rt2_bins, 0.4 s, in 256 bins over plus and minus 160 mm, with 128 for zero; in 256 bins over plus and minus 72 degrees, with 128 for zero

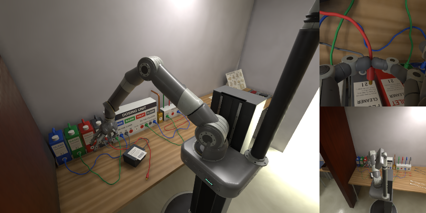R 382 -567 144, 24 -6 -97, 97 9 24, 0, tips 0 -15 158, 30 94 176, 0 7 161, -30 95 176. Base. Camera 529 266 841, -51 -71 -48, -81 59 -1

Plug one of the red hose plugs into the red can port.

0 188 118 73 128 113 123 255 128 128 128 128 128 128 128 128 128 128 128 128 128 128 128
